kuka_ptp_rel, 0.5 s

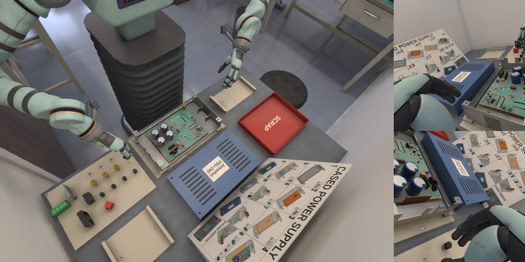R joints -3 64 -12 119 71 -60 22, 375 -334 92, 0 0 -100, 90 43 0, 27, tips 12 19 104, 17 59 105, 4 60 105. L joints 56 74 -83 124 47 -14 65, 380 123 152, -12 -49 -86, -83 53 -19, 78, tips 12 6 104, 18 -84 105, 3 -85 106. Torso joints 323. Base. Camera 699 -352 731, -31 37 -88, 65 75 8

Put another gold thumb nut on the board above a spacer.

R: PTP_REL {A1 -0.49, A2 0.79, A3 -0.11, A4 -8.81, A5 8.91, A6 5.92, A7 -17.01}
R: GRIP(27.9)
L: PTP_REL {A1 -0.06, A2 0.01, A3 0.04, A4 0.02, A5 -0.05, A6 -0.01, A7 0.01}
